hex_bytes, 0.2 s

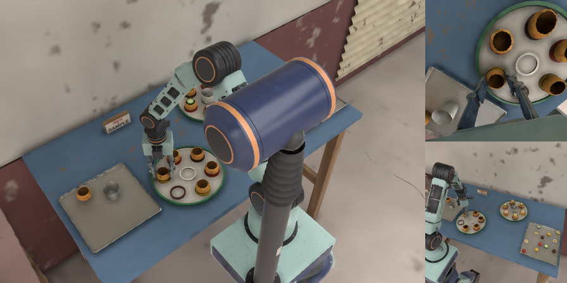R -192 1173 905, 0 100 0, 100 0 2, 48. Base. Camera 1217, -1 75 67, 100 1 0

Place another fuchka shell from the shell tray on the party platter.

7FF7FF8068008008008CE800800800
